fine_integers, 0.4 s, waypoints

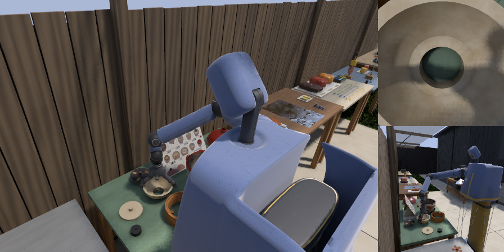R 726 -173 62, -2 0 -100, 65 76 -1, 152, tips 0 -110 164, 15 109 165, -15 113 163. Base. Camera -228 479 1211, 62 -59 -51, -67 -74 3
72596,-17345,6166,-10881,-29244,94,15230,0,-11016,16383,1517,10893,16526,-1517,11338,16317,0,0,0

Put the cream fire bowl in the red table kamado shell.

72575,-17343,6723,-10871,-29248,90,15230,0,-10673,16605,1517,10477,16732,-1517,11128,16437,-6,-2,1
